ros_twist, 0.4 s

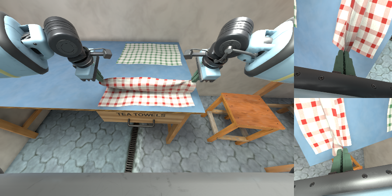R 566 -219 908, 34 1 -94, 94 -1 34, 2. L 573 217 908, 35 0 -94, -94 0 -35, 2. Base. Head 0 52. Camera 218 0 1208, 62 0 -78, 0 -100 0

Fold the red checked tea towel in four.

right_twist: {linear: {x: -0.079, y: 0.007, z: -0.080}, angular: {x: 0.00, y: -0.48, z: -0.02}}
right_gripper: {position: 0.005}
left_twist: {linear: {x: -0.075, y: 0.005, z: -0.079}, angular: {x: -0.01, y: -0.48, z: 0.00}}
left_gripper: {position: 0.004}
cmd_vel: {linear: {x: -0.001, y: 0.000}, angular: {z: 0.000}}
head: {pan: 0.00, tilt: 0.00}
